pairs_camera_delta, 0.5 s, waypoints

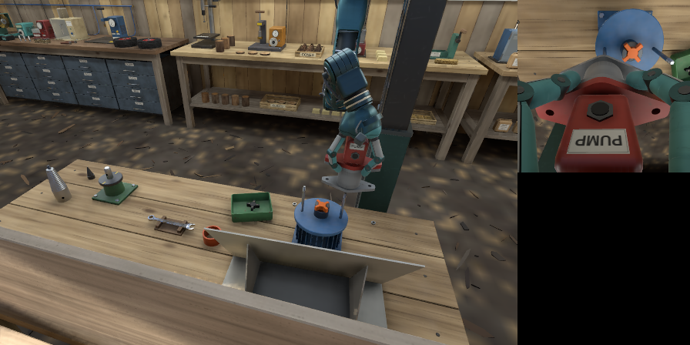R 238 -19 737, 1 83 56, -69 -40 61, 67, tips 0 -37 151, 31 18 151, -45 26 153. Base. Camera 692, -1 -83 -56

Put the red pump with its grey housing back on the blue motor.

position x=-63 y=+1 z=+4 rotation rx=+0.2 ry=+0.0 rz=+0.1 grip=-15 thumb thumb_x=-1 thumb_y=+20 thumb_z=-7 index index_x=-37 index_y=-4 index_z=-15 middle middle_x=+50 middle_y=-27 middle_z=-24 | base forward=+0 left=+0 turn_left=+0.0
